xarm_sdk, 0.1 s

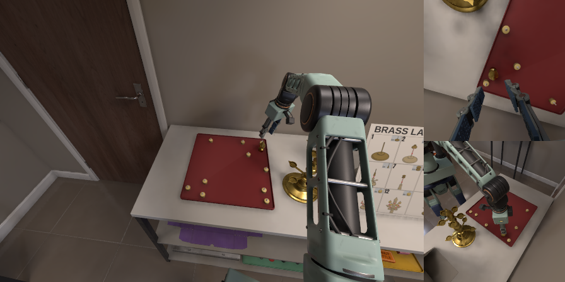R 705 166 144, 11 14 -98, -79 61 0, 49. Camera -4 166 727, 66 27 -70, 38 -93 0
arm.set_servo_cartesian([704.7, 165.6, 144.0, -180.0, 10.3, -127.9])
arm.set_gripper_position(304)

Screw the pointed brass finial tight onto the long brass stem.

arm.set_servo_cartesian([708.5, 169.3, 124.0, -180.0, 10.3, -126.4])
